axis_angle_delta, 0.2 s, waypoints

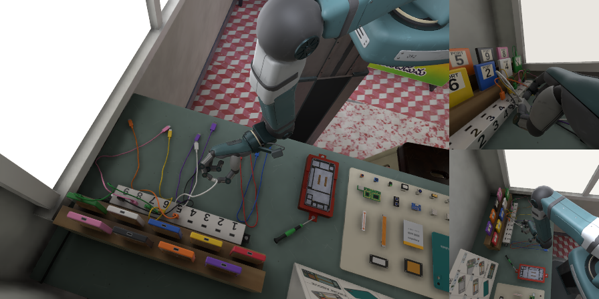R 244 -435 881, 66 -46 -59, -38 -88 28, 4, tips 17 33 106, 18 59 108, 6 45 63. Base. Camera 497 -503 1599, -43 15 -89, 18 98 7

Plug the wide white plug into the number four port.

position: 1.7 -1.1 -0.2; rotation: 0.12 -0.99 -0.11 8.8; gripper: 0.0; thumb: 0.0 0.6 -0.3; index: 0.1 -0.8 -0.4; middle: 0.0 0.0 0.0
base: 0.0 0.0 0.0
